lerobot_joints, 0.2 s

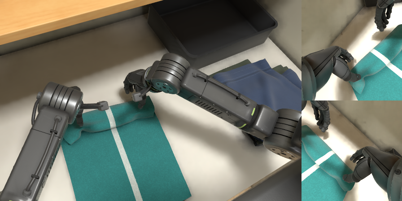R joints 16 15 -38 99 7 -75 39, 485 -59 71, -11 9 -99, 99 5 -11, 48, tips 12 9 104, 17 69 106, 4 70 105, -11 70 102, -23 72 92. L joints 24 25 -44 96 24 -66 30, 504 94 69, -12 -6 -99, -96 26 10, 49, tips 12 -9 105, 17 -70 106, 3 -70 105, -10 -70 102, -23 -72 92. Torso joints 840. Base. Camera 130 184 737, 41 -35 -84, -49 -87 13
{"right_j1.pos": 16.4, "right_j2.pos": 14.8, "right_j3.pos": -38.0, "right_j4.pos": 99.3, "right_j5.pos": 7.0, "right_j6.pos": -75.1, "right_j7.pos": 39.4, "right_grip.pos": 60, "right_thumb_x.pos": 12.5, "right_thumb_y.pos": 8.9, "right_thumb_z.pos": 104.3, "right_index_x.pos": 17.2, "right_index_y.pos": 69.4, "right_index_z.pos": 105.6, "right_middle_x.pos": 3.6, "right_middle_y.pos": 69.5, "right_middle_z.pos": 104.8, "right_ring_x.pos": -10.9, "right_ring_y.pos": 70.3, "right_ring_z.pos": 101.8, "right_little_x.pos": -23.4, "right_little_y.pos": 72.0, "right_little_z.pos": 92.0, "left_j1.pos": 23.9, "left_j2.pos": 25.5, "left_j3.pos": -43.7, "left_j4.pos": 95.9, "left_j5.pos": 23.9, "left_j6.pos": -66.5, "left_j7.pos": 30.4, "left_grip.pos": 61, "left_thumb_x.pos": 12.4, "left_thumb_y.pos": -8.6, "left_thumb_z.pos": 104.7, "left_index_x.pos": 17.3, "left_index_y.pos": -69.7, "left_index_z.pos": 105.7, "left_middle_x.pos": 3.3, "left_middle_y.pos": -70.3, "left_middle_z.pos": 105.1, "left_ring_x.pos": -10.2, "left_ring_y.pos": -70.1, "left_ring_z.pos": 101.8, "left_little_x.pos": -22.9, "left_little_y.pos": -72.1, "left_little_z.pos": 92.1, "t1.pos": 839.6, "forward.pos": 0.0, "left.pos": 0.0, "turn_left.pos": 0.0}

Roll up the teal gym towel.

{"right_j1.pos": 17.1, "right_j2.pos": 14.5, "right_j3.pos": -37.9, "right_j4.pos": 97.9, "right_j5.pos": 7.6, "right_j6.pos": -75.0, "right_j7.pos": 39.0, "right_grip.pos": 52, "right_thumb_x.pos": 12.5, "right_thumb_y.pos": 14.9, "right_thumb_z.pos": 104.3, "right_index_x.pos": 17.2, "right_index_y.pos": 67.5, "right_index_z.pos": 105.6, "right_middle_x.pos": 3.6, "right_middle_y.pos": 68.5, "right_middle_z.pos": 104.8, "right_ring_x.pos": -10.9, "right_ring_y.pos": 67.3, "right_ring_z.pos": 101.8, "right_little_x.pos": -23.4, "right_little_y.pos": 69.0, "right_little_z.pos": 92.0, "left_j1.pos": 24.4, "left_j2.pos": 25.1, "left_j3.pos": -43.9, "left_j4.pos": 94.7, "left_j5.pos": 24.4, "left_j6.pos": -65.8, "left_j7.pos": 29.5, "left_grip.pos": 54, "left_thumb_x.pos": 12.4, "left_thumb_y.pos": -13.6, "left_thumb_z.pos": 104.7, "left_index_x.pos": 17.3, "left_index_y.pos": -67.7, "left_index_z.pos": 105.7, "left_middle_x.pos": 3.3, "left_middle_y.pos": -69.3, "left_middle_z.pos": 105.0, "left_ring_x.pos": -10.3, "left_ring_y.pos": -67.1, "left_ring_z.pos": 101.8, "left_little_x.pos": -22.9, "left_little_y.pos": -69.1, "left_little_z.pos": 92.1, "t1.pos": 839.6, "forward.pos": 0.2, "left.pos": 0.0, "turn_left.pos": 0.0}
